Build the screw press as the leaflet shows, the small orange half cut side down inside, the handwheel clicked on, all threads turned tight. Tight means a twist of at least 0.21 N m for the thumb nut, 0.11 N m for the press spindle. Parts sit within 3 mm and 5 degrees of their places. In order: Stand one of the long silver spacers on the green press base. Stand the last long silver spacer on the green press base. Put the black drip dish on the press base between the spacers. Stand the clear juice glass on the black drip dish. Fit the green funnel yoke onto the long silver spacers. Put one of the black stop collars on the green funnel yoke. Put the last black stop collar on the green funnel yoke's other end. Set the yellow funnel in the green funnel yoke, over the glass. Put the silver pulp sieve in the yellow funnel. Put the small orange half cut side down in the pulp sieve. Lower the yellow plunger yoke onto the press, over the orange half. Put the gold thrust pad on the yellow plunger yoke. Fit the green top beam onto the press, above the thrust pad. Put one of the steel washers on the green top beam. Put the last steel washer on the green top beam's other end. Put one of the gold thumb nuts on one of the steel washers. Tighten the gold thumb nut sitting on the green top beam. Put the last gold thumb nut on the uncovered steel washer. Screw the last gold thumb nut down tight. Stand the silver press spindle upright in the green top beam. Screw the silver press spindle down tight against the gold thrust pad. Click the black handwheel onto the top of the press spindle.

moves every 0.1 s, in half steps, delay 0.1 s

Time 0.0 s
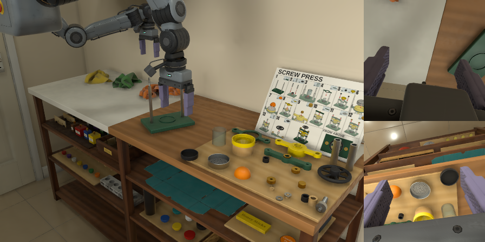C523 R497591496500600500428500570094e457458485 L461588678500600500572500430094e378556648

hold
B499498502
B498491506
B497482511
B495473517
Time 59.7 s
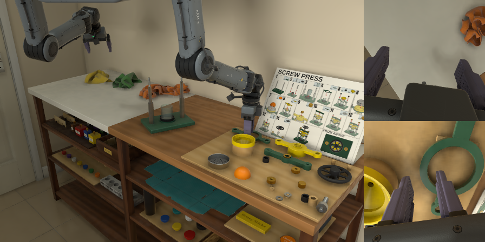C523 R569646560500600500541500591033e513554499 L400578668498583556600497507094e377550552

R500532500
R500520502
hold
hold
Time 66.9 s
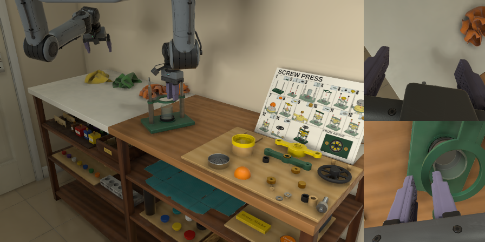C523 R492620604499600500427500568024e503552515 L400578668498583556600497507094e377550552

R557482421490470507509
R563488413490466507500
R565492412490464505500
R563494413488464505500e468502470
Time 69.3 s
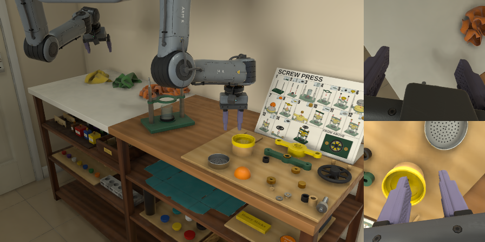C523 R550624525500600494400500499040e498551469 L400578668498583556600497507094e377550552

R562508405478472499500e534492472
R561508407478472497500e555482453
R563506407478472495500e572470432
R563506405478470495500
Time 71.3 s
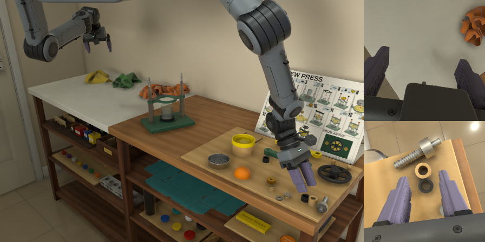C523 R595642461535584458424500435040e548521443 L400578668498583556600498507094e377550552

R500506502
R500518502
R500526502
R498530502
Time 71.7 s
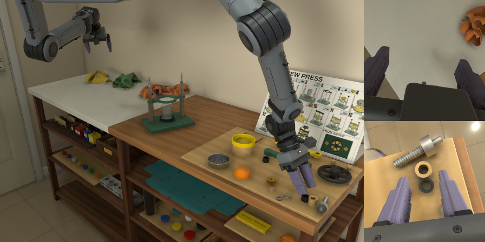C523 R595645461535584458424500435040e548523445 L400578668498583556600497507094e377550552

R500528502
R500524500
R500516500
R500508500
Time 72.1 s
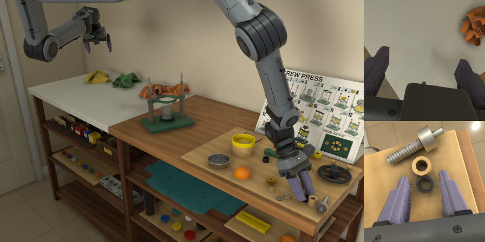C523 R595650461535584458424500435040e548527449 L400578668498583556600498507094e377550552

hold
hold
R500500500500500500460
hold
hold
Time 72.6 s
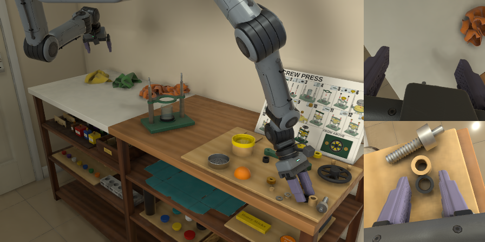C523 R595651461535584458424500435033e548527449 L400578668498583556600498507094e377550552

hold
hold
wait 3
R500488500
R498476502500498500500
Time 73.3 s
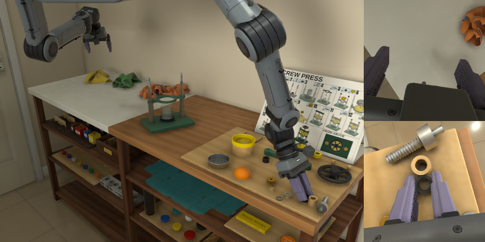C523 R595651461535584458424500435022e548526448 L400578668498583556600497507094e377550552

R487470513500494500500
R472468530500488500500
R453464549500480500500
R440460563500474500500
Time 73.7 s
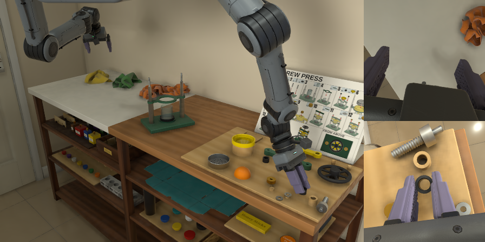C523 R591643466538584461429500430022e549521443 L400578668498583556600497507094e377550552

R434458570500472500500
R432458574500470500500
R432458574500468500500
R432458576500466500500
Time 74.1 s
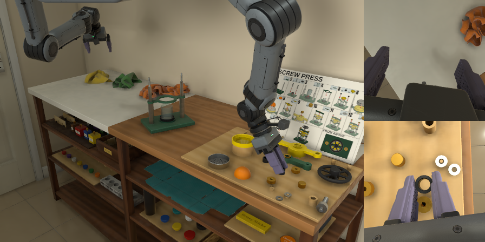C523 R576634481546584471446500416022e556515445 L400578668498583556600498507094e377550552

R432460576500466500500
R432460576500466500500
R430458576500466500500
R431458578500464500500
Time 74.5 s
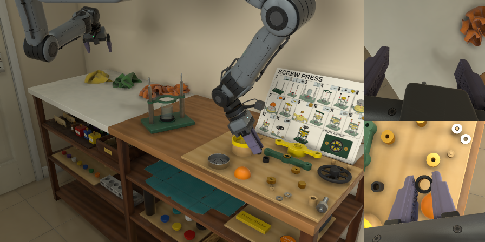C523 R560625498552584484469500405022e567513457 L400578668498583556600498507094e377550552

R434460576500464502500
R436460572500464502500
R436458570498464500500
R438454577498464500500
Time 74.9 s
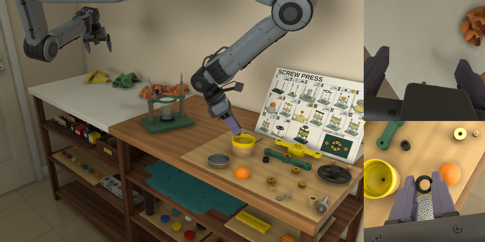C523 R546615515554584499497500400022e574513476 L400578668498583556600498507094e377550552

R433454578500462500500
R436454576500462500500
R439454583500462500500
R437456579500462500500
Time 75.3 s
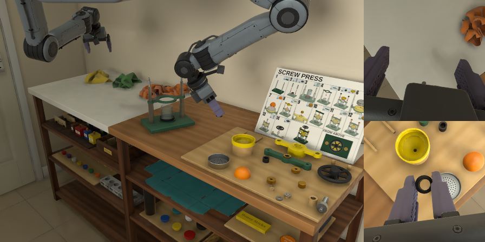C523 R532605532553584514525500403022e573518487 L400578668498583556600498507094e377550552

R437458583500462500500
R437460585500464500500
R433464584500464500500
R431468586502462500500
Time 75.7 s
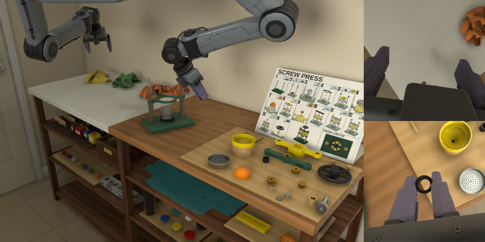C523 R518596550547584528551500414022e567526494 L400578668498583556600498507094e377550552

R429474586502462500500
R427478584500464500500
R425484584500466502500
R421486584500466502500
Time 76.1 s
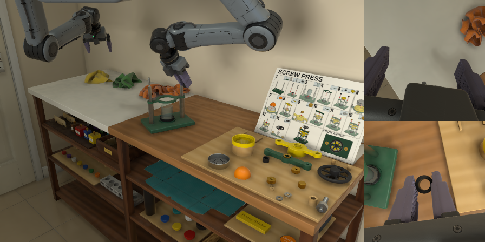C523 R502590569537584540573500432022e557535504 L400578668498583556600498507094e377550552

R421488582500466500500
R421492582500466500500
R421494580502468500500
R421496578502470502500
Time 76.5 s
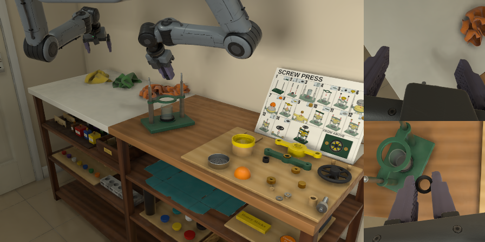C523 R484588587526584548588499453022e545541517 L400578668498583556600498507094e377550552

R424500574500472502500
R428504570500474500500
R445510553500480500500
R466512532500488502500
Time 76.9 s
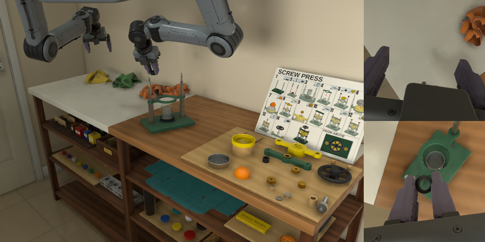C523 R468588603516584552596499472022e534541530 L400578668498583556600498507094e377550552

R485510513500494502500
hold
hold
hold
